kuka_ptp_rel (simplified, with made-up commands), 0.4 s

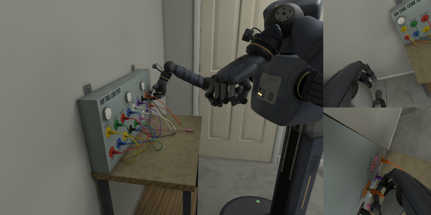R joints 35 57 -13 100 64 -87 149, 599 -386 1016, 73 55 -42, -13 -49 -86, 0, tips 19 36 105, 18 57 108, 7 45 63, -10 43 56, -22 42 51. L joints 94 68 -53 119 83 -101 46, 456 302 1188, 0 0 -100, -100 1 0, 11, tips 18 -28 106, 17 -66 108, 6 -43 74, -10 -40 66, -22 -39 59. Torso joints 680. Base. Camera 682 734 1369, -13 -93 -35, -99 15 -5

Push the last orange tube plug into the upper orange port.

R: PTP_REL {A1 0.91, A2 -1.14, A3 -0.94, A4 1.86, A5 -5.47, A6 -1.71, A7 10.29}
R: GRIP(0.0)
L: PTP_REL {A1 0.01, A2 -0.11, A3 -0.04, A4 -0.03, A5 -0.06, A6 -0.03, A7 0.05}
L: GRIP(11.0)
